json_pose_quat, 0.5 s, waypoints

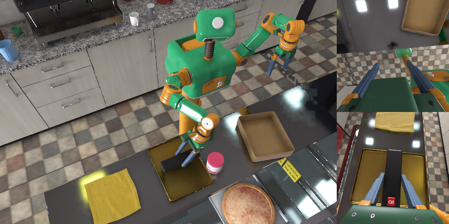R 419 -333 1210, -1 -51 -86, -100 1 0, 47. L 273 232 1346, 0 0 -100, 0 -100 0, 80. Camera 854 -570 2183, -56 24 -80, 43 90 -3
{"right": {"position": [0.419, -0.333, 1.210], "rotation": [0.189, 0.678, -0.686, 0.186], "gripper": 0.047}, "left": {"position": [0.273, 0.232, 1.346], "rotation": [0.000, -1.000, 0.000, 0.001], "gripper": 0.080}}

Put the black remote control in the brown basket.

{"right": {"position": [0.420, -0.316, 1.252], "rotation": [0.191, 0.675, -0.687, 0.190], "gripper": 0.038}, "left": {"position": [0.273, 0.233, 1.346], "rotation": [-0.001, -1.000, 0.000, 0.001]}}
